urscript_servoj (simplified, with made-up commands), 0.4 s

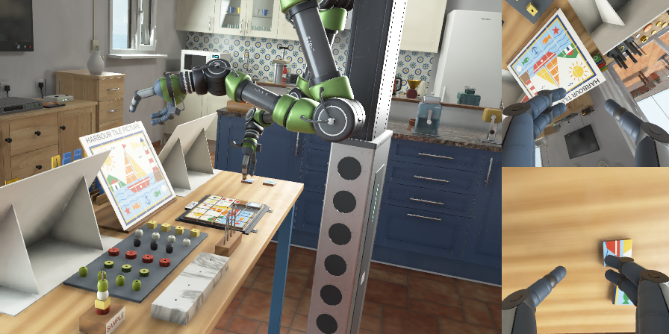R joints 36 9 68 29 -107 45, 407 -389 51, 0 3 -100, 18 -98 -3, 54, tips 0 -36 146, 12 35 147, -12 35 146. L joints -3 -35 141 -51 -45 -89, 433 263 366, 75 -3 -66, 39 82 42, 53, tips 0 36 145, 12 -35 147, -12 -34 146. Torso joints 813. Base. Camera -377 1320 588, 40 -88 -26, -90 -43 9
right: servoj([0.6239, 0.1486, 1.1855, 0.5035, -1.8591, 0.7768])
right: rq_move(146)
right: set_thumb([0.000, -0.036, 0.146])
right: set_index([0.012, 0.035, 0.147])
right: set_middle([-0.012, 0.035, 0.146])
left: servoj([-0.0591, -0.6085, 2.4586, -0.8912, -0.7927, -1.5605])
left: rq_move(147)
left: set_thumb([0.000, 0.036, 0.145])
left: set_index([0.012, -0.035, 0.147])
left: set_middle([-0.012, -0.034, 0.146])
set_torso([0.813])
set_base([0.000, 0.000, 0.0000])

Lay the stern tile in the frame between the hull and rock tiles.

right: servoj([0.6845, 0.2973, 0.9435, 0.4377, -1.7788, 0.6733])
right: rq_move(145)
left: servoj([-0.0579, -0.6102, 2.4594, -0.8920, -0.7914, -1.5596])
left: rq_move(146)
left: set_index([0.012, -0.036, 0.146])
set_base([0.000, 0.000, -0.0005])
